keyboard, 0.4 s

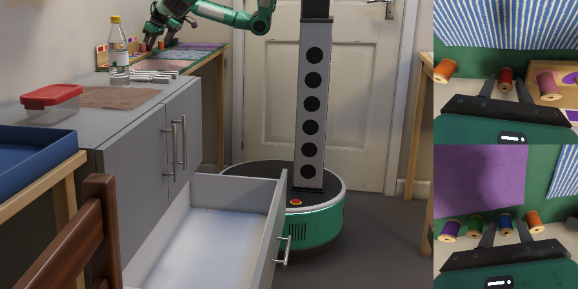R -246 298 2463, -46 88 10, -21 0 -98, 47. L -322 302 2292, -42 89 19, -41 0 -91, 47. Base. Camera 1127, 0 32 95, 100 0 0

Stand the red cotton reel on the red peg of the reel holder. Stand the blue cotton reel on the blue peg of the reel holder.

R> a2 f3 L> a2 f4 w1
